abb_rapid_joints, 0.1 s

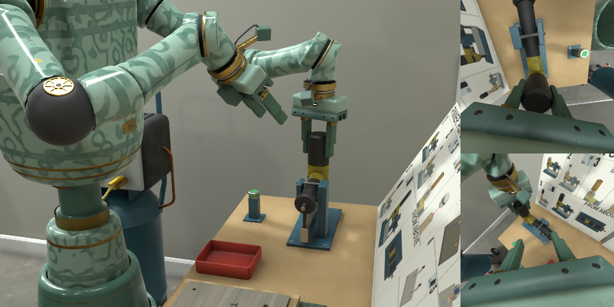R joints 59 37 -62 119 76 -80 -135, 470 -46 1087, 42 51 -75, 77 -63 0, 56. L joints 55 9 -43 68 87 -131 -29, 539 121 968, -1 0 -100, -92 38 1, 46. Torso joints 428. Base. Camera 701 -1022 1337, -29 91 -31, 96 30 -3
T_ROB_R: MoveAbsJ [59.0,36.9,-62.2,118.6,76.1,-80.3,-135.4], vmax, fine, tool0;
T_ROB_R: g_MoveTo 55.6;
T_ROB_L: MoveAbsJ [54.7,9.4,-43.2,68.5,86.6,-131.0,-28.9], vmax, fine, tool0;
T_ROB_L: g_MoveTo 46.4;
Set_torso [427.7];
Set_base [0.0,0.0,0.0];

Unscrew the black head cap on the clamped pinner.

T_ROB_R: MoveAbsJ [58.8,36.9,-62.2,118.6,75.9,-80.3,-135.4], vmax, fine, tool0;
T_ROB_L: MoveAbsJ [54.1,9.2,-42.3,68.7,85.7,-131.7,-3.1], vmax, fine, tool0;
T_ROB_L: g_MoveTo 36.4;
Set_torso [428.8];
Set_base [-0.2,0.0,0.0];
